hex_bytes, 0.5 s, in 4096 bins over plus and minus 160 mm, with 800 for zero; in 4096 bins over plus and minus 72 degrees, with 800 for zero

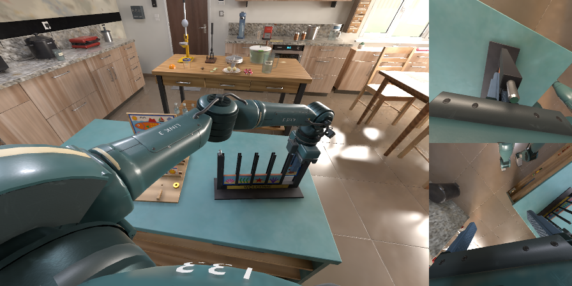R 362 160 20, 0 100 0, -83 0 56, 110. L 280 451 406, -1 100 0, 3 0 -100, 7. Base. Head 34 40. Camera 578, 0 64 76, 100 0 0

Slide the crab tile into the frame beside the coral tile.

8008008008008008000008067FF81C7FB7F8805C1A800800800800800
